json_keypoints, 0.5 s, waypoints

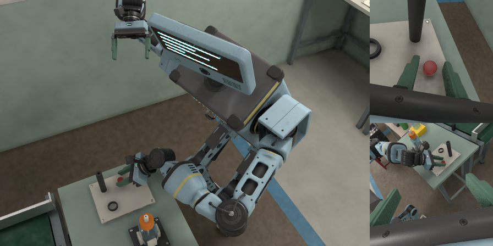R 316 -279 366, 52 60 -60, 68 -72 -13, 110. L 542 -76 31, 57 -51 -65, -66 -75 1, 39. Base. Camera 822 595 1109, -44 -50 -74, -76 65 1
{"right": {"points": [253.0, -351.3, 437.9, 271.7, -232.0, 374.2, 360.2, -325.8, 357.2]}, "left": {"points": [473.1, -14.6, 108.3, 522.1, -97.9, 31.2, 561.0, -53.2, 30.4]}, "base": [0.0, 0.0, 0.000]}

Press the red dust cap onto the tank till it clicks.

{"right": {"points": [252.9, -351.2, 437.9, 271.6, -232.0, 374.2, 360.1, -325.7, 357.3]}, "left": {"points": [474.5, -16.3, 102.2, 536.7, -84.4, 24.7, 550.0, -69.2, 24.6]}}
